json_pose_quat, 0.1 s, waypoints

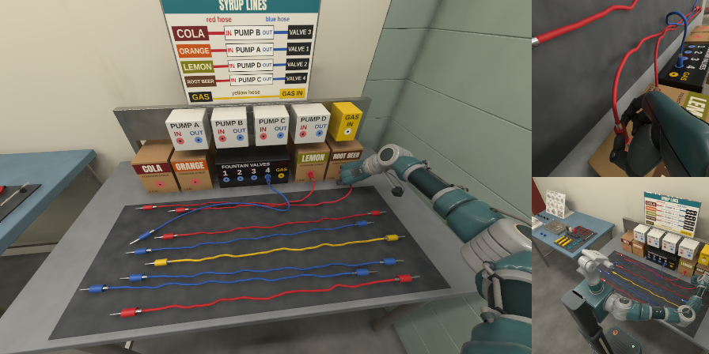R 683 -399 43, 66 -25 -71, -2 94 -34, 4, tips 17 33 106, 18 60 109, 7 45 62, -10 43 55, -22 42 50. Base. Head -6 41. Camera 136 -12 566, 75 -8 -66, -10 -99 0
{"arm": {"position": [0.683, -0.399, 0.043], "rotation": [0.343, -0.068, 0.923, -0.160], "gripper": 0.004, "thumb": [0.017, 0.033, 0.106], "index": [0.018, 0.060, 0.109], "middle": [0.007, 0.045, 0.062], "ring": [-0.010, 0.043, 0.055], "little": [-0.022, 0.042, 0.050]}, "base": [0.000, 0.000, 0.000], "head": [-0.104, 0.716]}

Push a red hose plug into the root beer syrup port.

{"arm": {"rotation": [0.343, -0.071, 0.923, -0.158], "gripper": 0.000, "thumb": [0.019, 0.054, 0.094], "index": [0.024, 0.035, 0.089], "middle": [0.007, 0.045, 0.063], "ring": [-0.010, 0.044, 0.055]}, "head": [-0.103, 0.729]}
